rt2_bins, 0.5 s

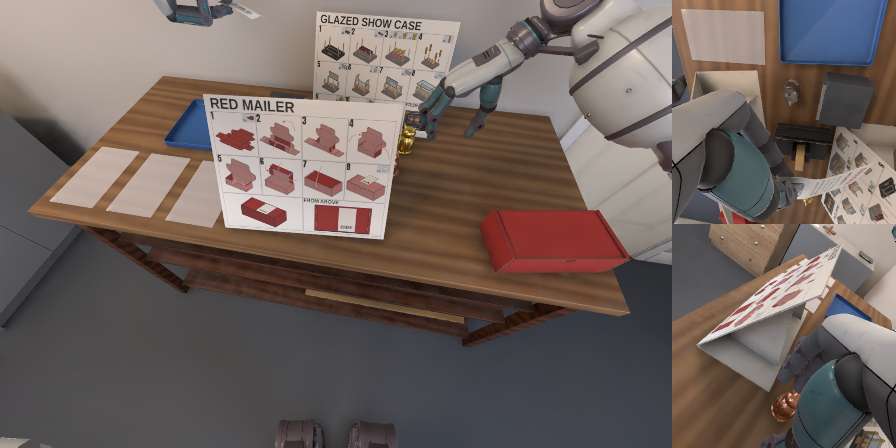R 709 -236 970, -5 0 -100, -2 100 0, 62, tips 21 17 153, 30 100 155, 6 99 155. L 879 252 1137, 33 -88 -34, 39 -20 90, 0, tips 21 -48 153, 25 -65 154, 9 -55 85. Base. Camera 216 2 1345, 54 2 -84, 3 -100 0

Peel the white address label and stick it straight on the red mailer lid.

0 128 128 128 128 128 128 122 128 128 128 128 128 128 128 128 128 128 128 128 128 128 128 255 128 128 128 128 128 128 128 128 128 121 113 128
